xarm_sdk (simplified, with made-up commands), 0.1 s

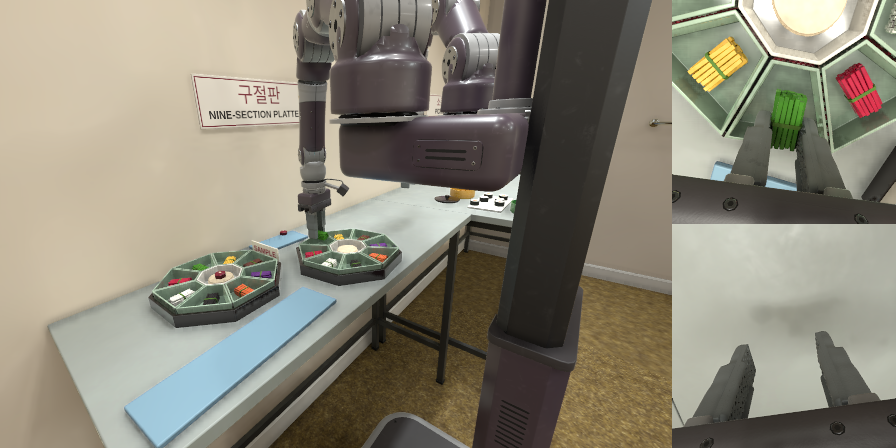R 302 -401 154, 0 -1 -100, -12 99 -1, 55. L 409 -40 62, 0 0 -100, -12 99 0, 25. Base. Camera -167 553 372, 61 -72 -33, -77 -63 -4
right.set_servo_cartesian([301.6, -400.9, 154.4, -179.6, 0.2, -173.2])
right.set_gripper_position(496)
left.set_servo_cartesian([408.8, -40.0, 62.0, 179.9, 0.0, -173.2])
left.set_gripper_position(227)
base.move(0.0, 0.0, 0.0)

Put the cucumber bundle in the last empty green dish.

right.set_servo_cartesian([301.7, -401.0, 154.3, -179.5, 0.2, -173.2])
left.set_servo_cartesian([407.9, -39.6, 48.1, 180.0, 0.1, -173.2])
left.set_gripper_position(223)
base.move(0.0, 0.2, 0.0)
